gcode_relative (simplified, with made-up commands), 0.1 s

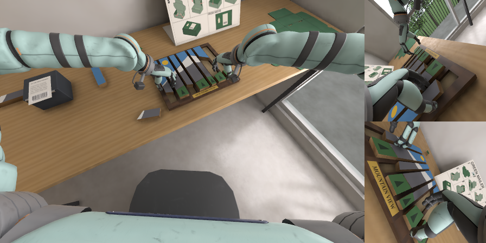R 592 -138 855, 15 -19 -97, 76 65 -1, 54, tips 13 6 105, 20 72 105, 6 72 106. L 528 90 837, 2 1 -100, -48 88 0, 35, tips 12 -15 105, 20 -63 105, 5 -62 105. Base. Camera 193 4 1238, 41 3 -91, 5 -100 -1

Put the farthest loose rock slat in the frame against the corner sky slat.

T1 G91 G1 X1.1 Y-1.9 Z8.9 A0.0 B0.5 C2.0 S49.6
T1 M100 (thumb) 0.0 -1.0 0.0
T1 M100 (index) -1.0 2.0 0.0
T1 M100 (middle) 0.0 3.0 0.0
T2 G91 G1 X-0.1 Y0.9 Z0.8 A0.0 B0.0 C0.0 S37.3
